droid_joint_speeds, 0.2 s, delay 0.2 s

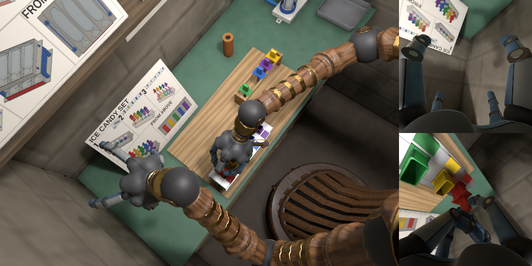R joints 6 46 -87 94 55 -63 -20, 451 328 170, -9 53 -85, -20 82 53, 0, tips 0 34 114, 20 1 180, -1 -8 139, -20 0 181. L joints 82 20 -53 137 9 -103 -18, 565 575 423, 59 40 -71, -80 12 -59, 195, tips 0 110 179, 110 0 179, 0 -110 179, -110 0 179. Torso joints 539. Base. Camera 271 431 1211, 31 -11 -94, -63 -77 -11

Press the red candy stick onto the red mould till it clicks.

[0.01, -0.04, -0.02, -0.06, -0.02, 0.05, -0.05, 1.00, 0.000, 0.000, -0.009, -0.019, -0.017, -0.016, 0.000, 0.000, 0.000, 0.017, -0.009, -0.015, 0.00, 0.00, 0.00, 0.00, 0.00, 0.00, 0.00, 0.00, 0.000, 0.000, 0.000, 0.000, 0.000, 0.000, 0.000, 0.000, 0.000, 0.000, 0.000, 0.000, 0.000, 0.000, 0.000, 0.00]
